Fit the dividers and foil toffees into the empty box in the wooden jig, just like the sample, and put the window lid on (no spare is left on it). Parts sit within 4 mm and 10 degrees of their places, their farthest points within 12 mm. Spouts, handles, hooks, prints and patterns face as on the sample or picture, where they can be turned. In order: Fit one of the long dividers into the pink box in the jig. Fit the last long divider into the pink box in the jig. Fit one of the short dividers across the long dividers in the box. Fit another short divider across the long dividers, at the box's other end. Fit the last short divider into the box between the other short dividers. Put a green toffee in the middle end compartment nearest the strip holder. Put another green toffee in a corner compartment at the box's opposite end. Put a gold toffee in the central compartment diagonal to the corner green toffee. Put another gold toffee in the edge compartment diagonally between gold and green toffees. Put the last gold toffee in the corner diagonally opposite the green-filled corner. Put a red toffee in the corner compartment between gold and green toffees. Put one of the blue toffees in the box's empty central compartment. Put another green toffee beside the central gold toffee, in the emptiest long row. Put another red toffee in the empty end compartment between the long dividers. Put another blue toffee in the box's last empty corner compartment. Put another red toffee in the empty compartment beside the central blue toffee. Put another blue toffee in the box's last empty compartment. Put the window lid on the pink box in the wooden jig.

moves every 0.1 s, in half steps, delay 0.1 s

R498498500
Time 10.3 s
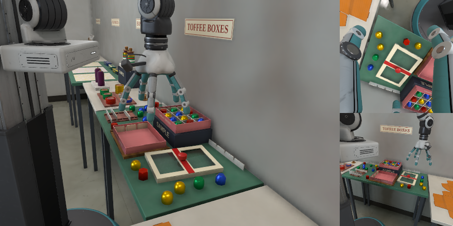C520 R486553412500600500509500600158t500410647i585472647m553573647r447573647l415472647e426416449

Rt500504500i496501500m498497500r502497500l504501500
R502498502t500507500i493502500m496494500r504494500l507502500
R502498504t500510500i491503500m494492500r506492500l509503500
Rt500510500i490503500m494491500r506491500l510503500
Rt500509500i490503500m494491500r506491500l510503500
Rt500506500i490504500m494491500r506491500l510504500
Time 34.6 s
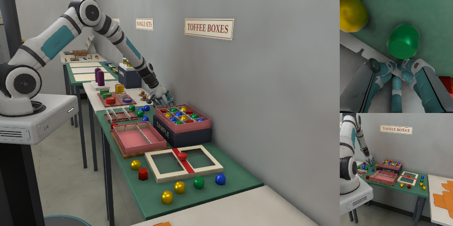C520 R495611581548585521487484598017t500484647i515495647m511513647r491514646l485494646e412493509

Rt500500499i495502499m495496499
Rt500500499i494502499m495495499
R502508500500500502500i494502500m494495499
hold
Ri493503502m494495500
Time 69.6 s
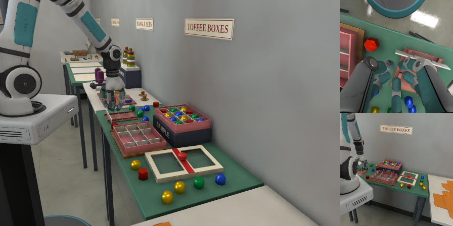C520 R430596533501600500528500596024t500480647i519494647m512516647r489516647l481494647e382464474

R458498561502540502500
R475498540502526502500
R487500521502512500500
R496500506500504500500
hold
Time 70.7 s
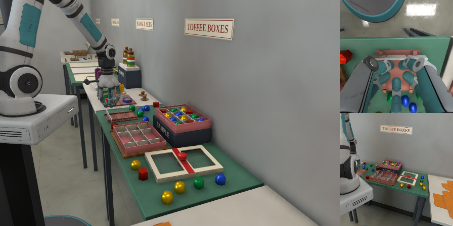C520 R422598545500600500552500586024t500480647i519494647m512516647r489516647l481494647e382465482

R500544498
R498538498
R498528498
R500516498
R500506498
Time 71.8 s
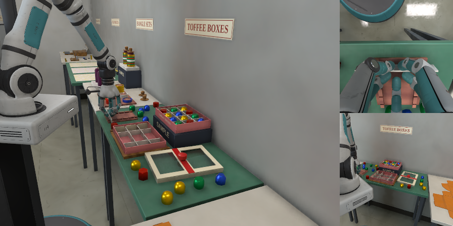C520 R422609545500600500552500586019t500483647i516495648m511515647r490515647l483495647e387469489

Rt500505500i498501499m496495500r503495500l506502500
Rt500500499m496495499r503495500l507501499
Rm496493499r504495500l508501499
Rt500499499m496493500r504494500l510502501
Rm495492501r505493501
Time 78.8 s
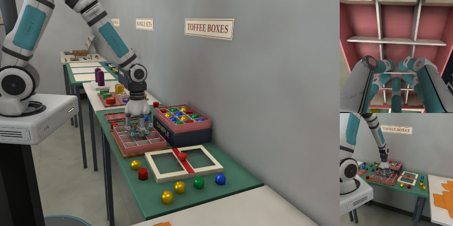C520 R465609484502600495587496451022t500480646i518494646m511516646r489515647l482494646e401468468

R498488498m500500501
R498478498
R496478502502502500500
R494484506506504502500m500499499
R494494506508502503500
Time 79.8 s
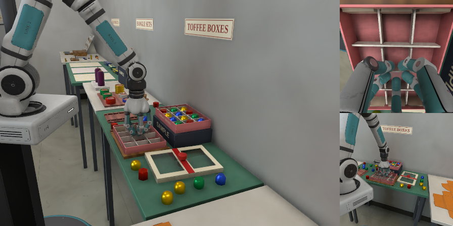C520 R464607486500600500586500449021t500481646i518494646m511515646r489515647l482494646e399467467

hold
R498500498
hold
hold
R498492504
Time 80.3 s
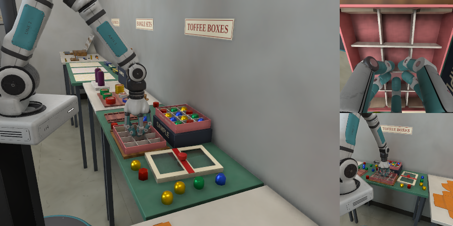C520 R464607486500600500586500449021t500481646i518494646m511515646r489515647l482495646e400467467

R499482512502496502500t500497501i502499501m502503501r498502500l497498501
R500462530504490504500t500494500i506498500m504506500r496505500l494498500
R497448550506482504500t500491500i509497500m505508500r495508500l491497500
R497452572508476503500t500492500i508498500m505507500r495507500
R498466586510472505500
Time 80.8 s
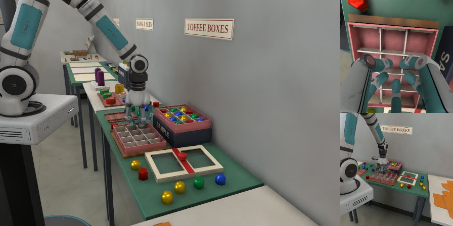C520 R464599495498600503591503458034t500474646i524492646m515520646r485520646l476492646e396466467

R500482592513470507500
R500494592511468509500
R498498592511468509500
R498498592511468509500
R498498592511468509500
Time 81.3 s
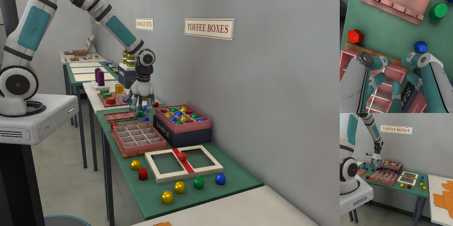C520 R463596521488599511598513487042t500471647i527491647m517524647r483524646l473491647e400469475

R498498592509470509500
R498498592509470509500
R498502590509470509500
R497510578507472510500
R498518562505478508500
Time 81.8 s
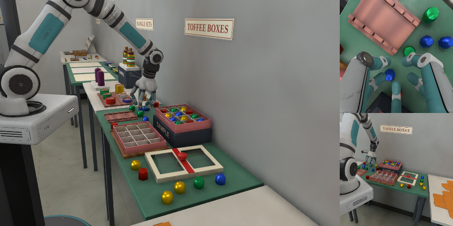C520 R463596545477597512597521514042t500471647i527491647m517524647r483524646l473491647e409477488

R499520538504486504500
R499514516502494502500
R498506504
R498500500
hold
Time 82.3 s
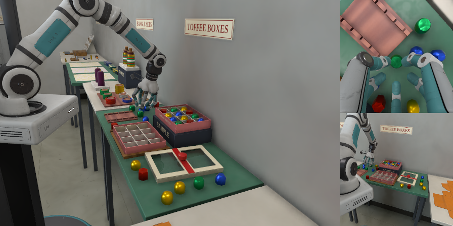C520 R463600555472595511593525526042t500471647i527491647m517524647r483524646l473491647e414484495

hold
R494510500
R488524501
R486534501
R486536503
R488528503
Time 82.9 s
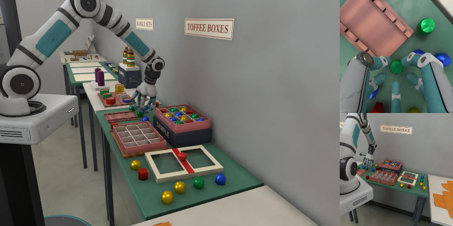C520 R461606555472595511593525526042t500471647i527491647m517524647r483524646l473491647e415485496

R494516500
R496506498
hold
hold
Rt500502500i498500500m499499500r501499500l502501500
Rt500505500i495501500m497496500r503496500l505502500
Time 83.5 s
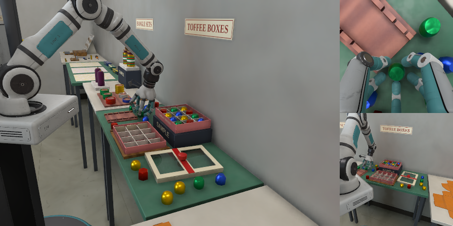C520 R460610556472595511593525526042t500471647i527491647m517524647r483524646l473491647e416487497

Rt500509500i492503500m495493500r505493500l508503500
Rt500510500i490504500m493491500r506491500l510503500
Rt500502499i497501499m498497499r502497499l503501499
Rt500504497i493502496m496495496r504494496l507502496
Rt500505496i491503494m495493494r506493494l509503494
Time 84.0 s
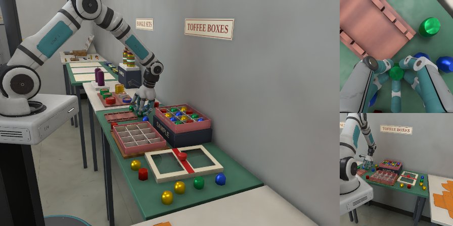C520 R460610556472595511593525526029t500478647i521493648m513518648r486519648l479493648e416487497

Ri492503495
Rm496494497r505494496l508503496
Rr504494497
Ri493502497
R498496498
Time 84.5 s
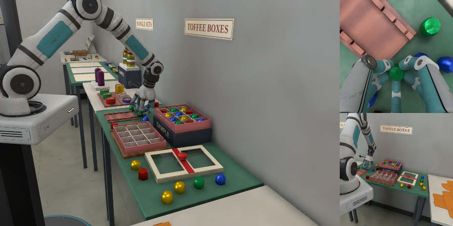C520 R460610556472595511593525526028t500478646i520493646m513518646r487518646l480494646e416487497

R498490496
R497478490
R498458472
R497440452
R493440428
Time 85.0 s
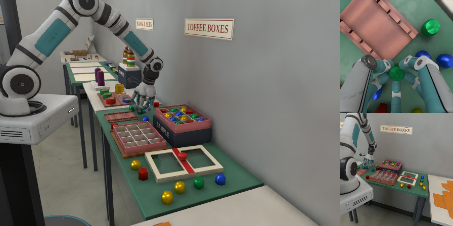C520 R460604552472595511593525526028t500478646i521493646m513518646r487518646l480494646e414484495

R492452410
R493472400
R493488400
R493498400
R493500400
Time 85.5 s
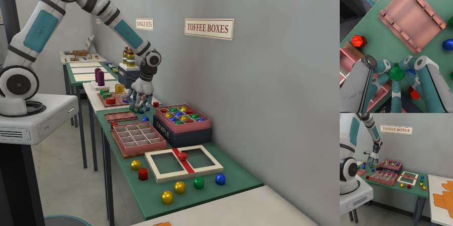C520 R458595527472595512593524526028t500478646i521493646m513518646r487518646l480494646e406473481

R493508404
R494518412
R493530432
R495538454
R496532476
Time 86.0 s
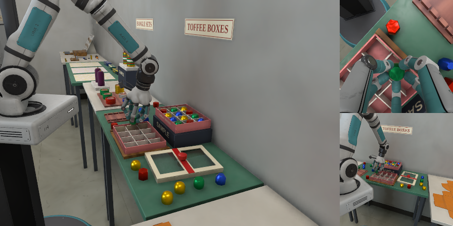C520 R457600505472595512593525526028t500478646i521493646m513518646r487518646l480494646e405470472

R499518492
R498506498
hold
hold
hold
R498504500
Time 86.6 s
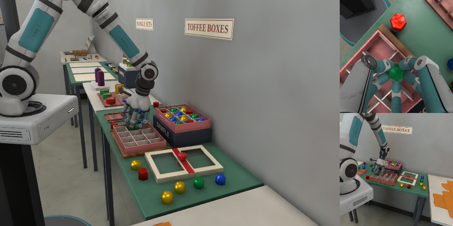C520 R457604503472595511593525526028t500478646i521493646m513518646r487518646l480494646e408472472

R498510500t500503499i494502498m496496498r503495498l506501498
Rt500501499i498501499m499499499r501498499l502500499
Rt500499500i501500500m501500500r500501500l499500500
Rm501501500r500501500
Rt500499500i501500500r500501500
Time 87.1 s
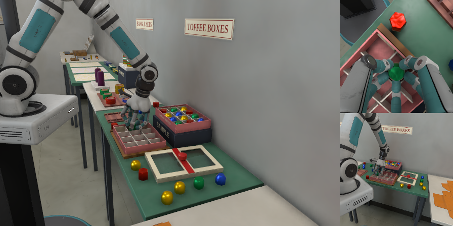C520 R457606503472595511593525526029t500478646i521493646m513518646r486518646l479493646e409472472

Rt500499500i501500500r499501500l499500500
Rt500498500i502499500m501502500r498502500l498499500
Rt500498500i502499500l497499500
Rt500498500i503499500l497499500
Rt500498500m501502500
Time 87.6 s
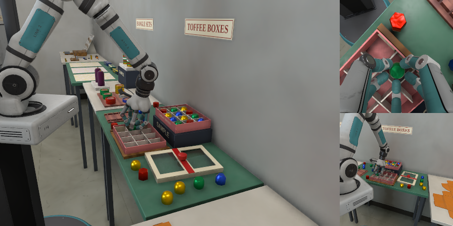C520 R457606503472595511593525526034t500475646i523492646m515520646r485521646l477493646e409472472

hold
hold
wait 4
R502488494
R509476485500498500500t500498500i501500500m501501500r499502500l498499500
R522462466498496498500i502500500
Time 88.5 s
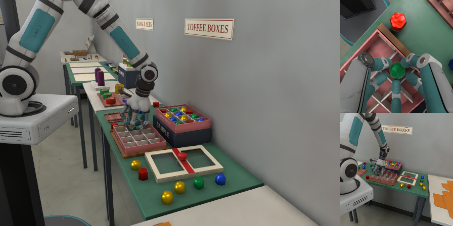C520 R457605503472595511593525526037t500473646i526492646m516522646r484521646l475492646e408472472

R534454446494494498500r499502500l498499500
R547464429492492499500
R555482420490490497500
R556496416490490497500
R558498416490490497500
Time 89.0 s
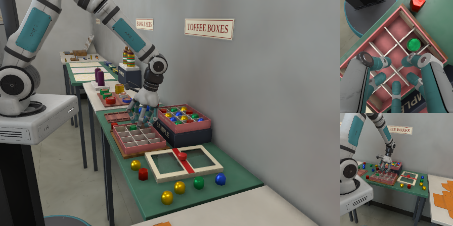C520 R468597487473596504592525531041t500471646i527492646m517523646r483523646l473491646e408471467

R558500414490490497500
R556500414490490497500
R556498416490490495500
R556498416490490495500
R556500416490490495500
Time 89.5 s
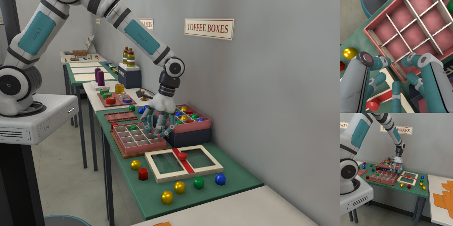C520 R485597464476597494590525537041t500471646i527492646m517523646r483523646l473491646e417476461

R558500416490490495500
R558498416490490495500
R556498414492490495500
R556498414492490495500
R556500416490490495500
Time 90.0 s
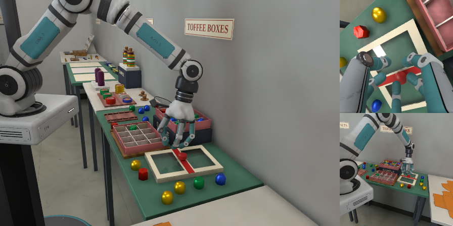C520 R501597441480597483587525543041t500471646i527492646m517523646r483523646l473491646e426483455

R556500416489490493500
R557500418491490493500
R549504426492492495500
R540512439494494496500
R527516460496494496500
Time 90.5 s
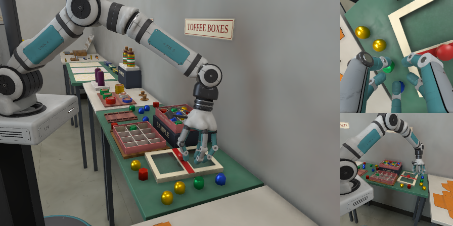C520 R517597418486596474584525548041t500471646i527492646m517523646r483523646l473491646e434492447

R513514481
R502508494
R498500498498500498500
hold
R498498500
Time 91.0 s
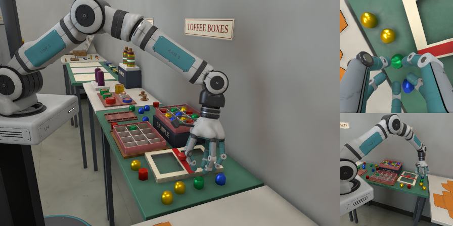C520 R521601412489595472583525550041t500471646i527492646m517523646r483523646l473491646e437496445

R498502498
R496512496
R495524492
R493534490
R493536488
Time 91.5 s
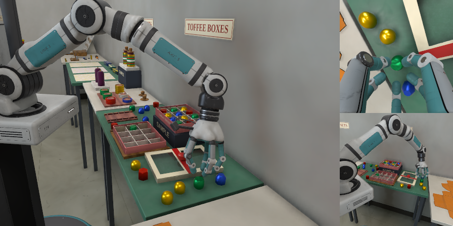C520 R521603412489595472583525550041t500471646i527492646m517523646r483523646l473491646e438497445

R495528490
R496516494
hold
hold
Ri499500500m499499500r501499500l501500500
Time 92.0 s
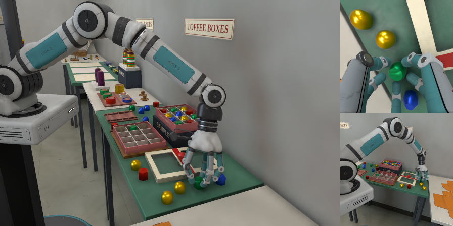C520 R520610410489595472583525550041t500471646i527492646m517523646r483523646l473491646e439500444

Rt500504500i495501500m497496500r503496500l505501500
Rt500507500i492502500m495494500r505493500l508503500
Rt500510500i490503500m494492500r506491500l510504500
Rt500502500i498501499m499499499r501498499l502501499
Rt500502498i495502497m497495497r503496497l505502497
Rt500504497i491503495m495492495r505494495l508502495
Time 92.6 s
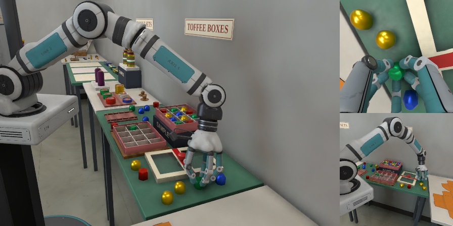C520 R520610410489595472583525550029t500477647i522493648m513519647r487518647l479493648e439500444

Ri492502496m495493496
Rr504495497
hold
hold
R494490502
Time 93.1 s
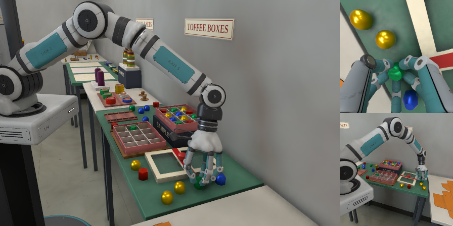C520 R520610410489595472583525550028t500477646i521493646m513518646r487517646l479493646e439500444

R487478509m496494497
R470456524
R453440539
R436440555
R426454561
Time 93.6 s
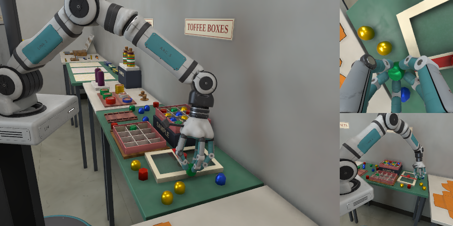C520 R512600417489595471583524550028t500477646i521493646m513518646r487517646l479493646e433491447

R424474565
R424490565
R422496565
R422498565
R422498565
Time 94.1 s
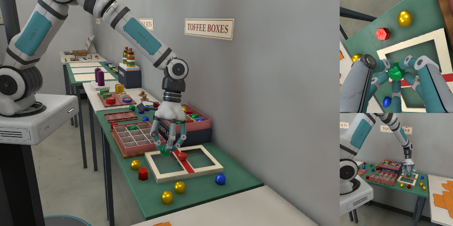C520 R491595435490595471583524550028t500477646i521493646m513518646r487517646l479493646e417476455

R422498565
R424498565
R424500565
R426508561
R432516557
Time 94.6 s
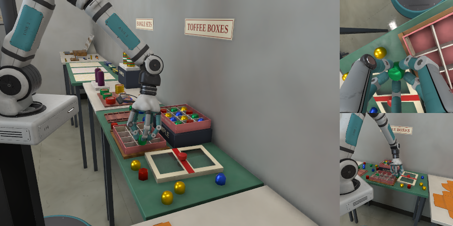C520 R471596453489595471583524550028t500477646i521493646m513518646r487517646l479493646e403468461

R447530544
R466538528
R483532513
R492518503
R496508498
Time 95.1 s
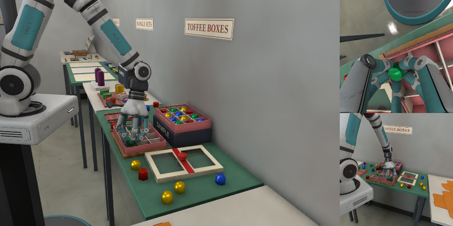C520 R461603462489595471583525550028t500477646i521493646m513518646r487517646l479493646e401468465

hold
hold
hold
R500502500
R500508500i494501497m498495497r502497498l505502497
Rt500501499i498500499m499498499r501499499l502501499
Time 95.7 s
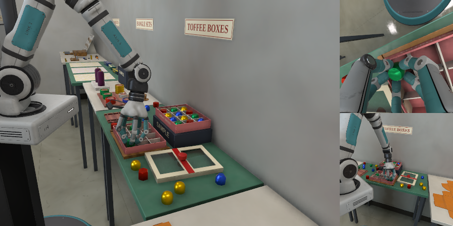C520 R460605462489595472583525550028t500477646i521493646m513518646r487517646l479493646e402468465

R498500498t500499500i501500500m500501500r500501500l499500500
Rm500501500
Rt500499500i501500500m500501500r499501500l499500500
Rt500499500m501501500l499499500
Rt500498500i502499500m501501500r499501500l498499500
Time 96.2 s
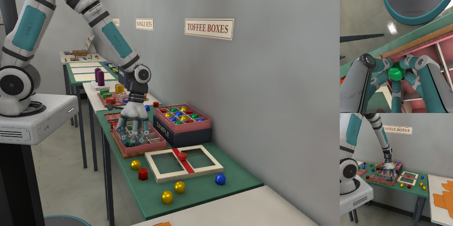C520 R460606462489595472583525550031t500476646i523493646m514519646r487519646l478493646e403469465

Ri503499500m502502500r498502500l497499500
Rm502502500r498503500
Rt500499500
Rt500499501r499502501
Rt500499501m501501501
Rl499500501
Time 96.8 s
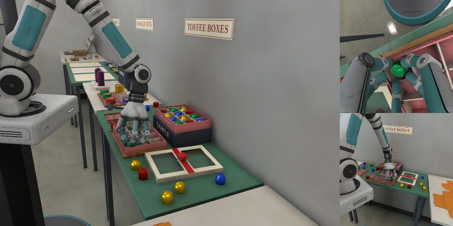C520 R460606462489595472583525550038t500473647i525492646m516522646r484522646l475491646e403469465

Ri501500500
R500490496l499500500
R503478492t500498500i502500500m501501500r499501500l499500500
R515468479
R529464462
R544474441m500501500l499500500
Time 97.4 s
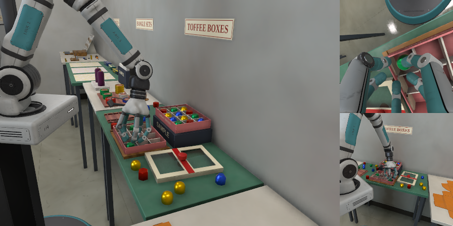C520 R463601459489595472583524550041t500471647i527492646m517523647r483523647l474491647e401468464

R557490428
R563498422
R563498422
R561498420
R563498420
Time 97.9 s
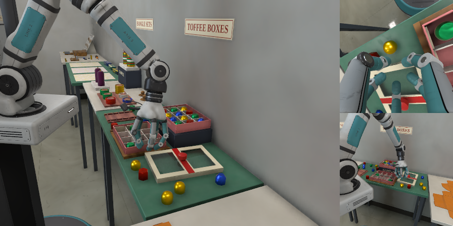C520 R479599440488595472583525550041t500471647i527492646m517523647r483523647l473491647e409471458

R563498420
R563500422
R563500422
R561498422
R553502430
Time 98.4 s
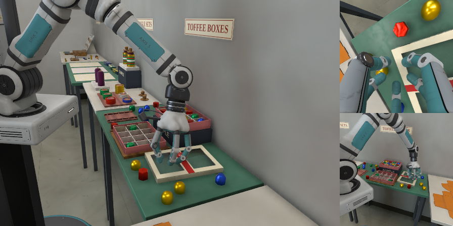C520 R497599418488595472583525550041t500471647i527492646m517523647r483523647l473491647e421479449

R542508445
R528514464
R513514481
R504508494
hold
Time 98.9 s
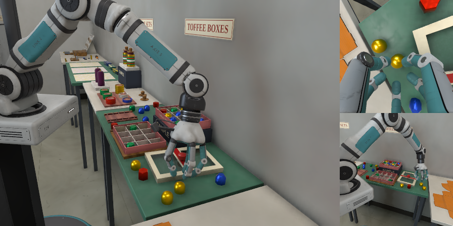C520 R506602407489595472583525550041t500471647i527492646m517523647r483523647l473491647e429487444

hold
hold
hold
R496510496
R493524492
R493534488
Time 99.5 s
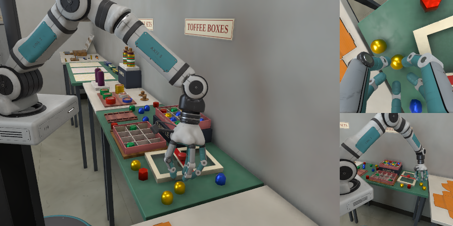C520 R506604407489595472583525550041t500471647i527492646m517523647r483523647l473491647e429488443

R493536488
R493528490
R496516494
R498506498
hold
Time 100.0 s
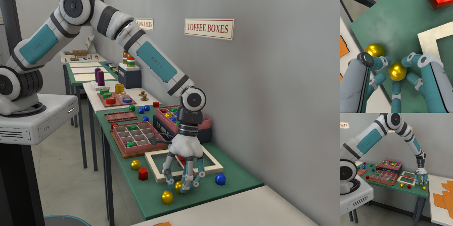C520 R505611404489595472583525550041t500471647i527492646m517523647r483523647l473491647e432491442

hold
Rt500504500i497501500m498497500r502497500l504501500
Rt500507500i494502500m496494500r504494500l507502500
Rt500510500i491503500m494491500r506492500l510503500
Rt500504500i494502500m498497500r504495500l503501500
Rt500504498i495501498m496495497r503496497l505502497
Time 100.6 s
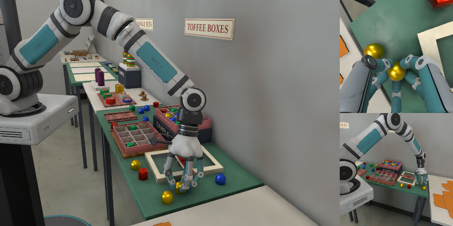C520 R505611404489595472583525550030t500477648i523493647m514519648r487519647l478493647e432491442

R498500498t500505496i492502495m495492494r504494495l508502495
hold
Rt500505497
R498498500m496494496
Rm496494497l507503497
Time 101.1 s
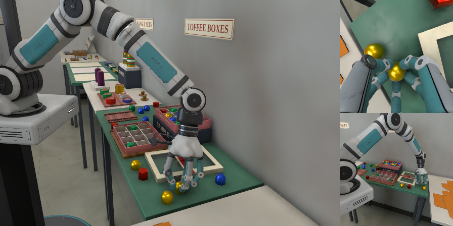C520 R505612404489595472583525550028t500478646i522493646m513518646r487518646l479493646e432491441

Rr504495497
R496494502
R494486506
R487470521
R477448542
R466442562
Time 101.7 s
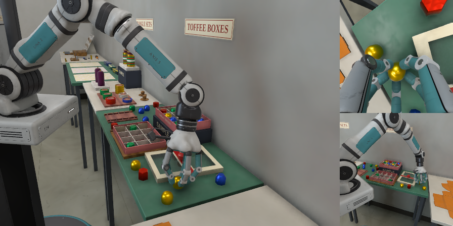C520 R503607408489595472583525550028t500478646i522493646m513518646r487518646l479493646e430489443

R457452579
R456470587
R456486589
R454496587
R454500587
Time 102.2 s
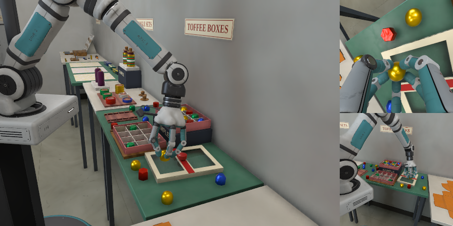C520 R492598430489595471583524550028t500478646i522493646m513518646r487518646l479493646e419477453

R454498587
R454498587
R452498587
R454498587
R454498587
